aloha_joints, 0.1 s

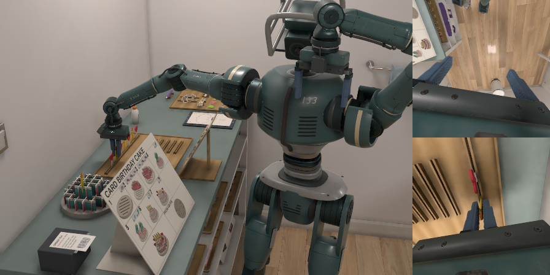R joints 98 111 -128 53 -73 64 -80, 67 -770 43, -1 0 -100, 32 -95 -1, 10. L joints 159 35 -113 96 -34 106 -123, 314 161 540, 0 0 -100, 0 100 0, 110. Torso joints 478. Base. Camera 1517 575 1001, -77 -48 -42, -53 85 -1
[2.783, 0.614, -1.974, 1.668, -0.591, 1.855, -2.146, 1.00, 1.707, 1.943, -2.235, 0.930, -1.278, 1.126, -1.393, 0.09, 0.478, 0.000, 0.000, 0.000]

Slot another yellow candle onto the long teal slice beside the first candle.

[2.783, 0.614, -1.974, 1.669, -0.591, 1.855, -2.146, 1.00, 1.707, 1.943, -2.234, 0.930, -1.278, 1.126, -1.392, 0.00, 0.478, 0.000, 0.000, 0.000]
